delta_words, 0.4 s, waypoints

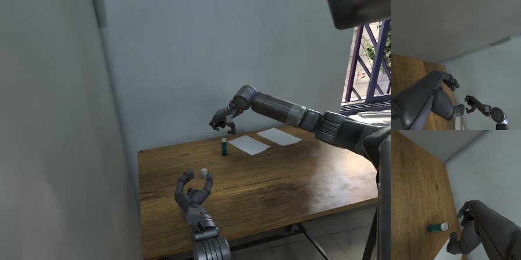R 90 434 949, 13 94 32, -83 -7 55, 23, tips 16 20 106, 17 73 107, 6 44 75, -10 40 66, -21 39 59. L -18 385 562, 39 -28 88, 88 -15 -44, 42, tips 15 -19 124, 23 -75 125, 6 -75 125, -10 -40 66, -22 -39 60. Camera 543, -3 40 92, 100 8 0

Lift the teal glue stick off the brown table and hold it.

R right 1 down 41 away 5 open 1t500501500i500499500m500500500r500500500l500500500 L right 0 open 1t500500500i500500500m500500500r500500500l500500500
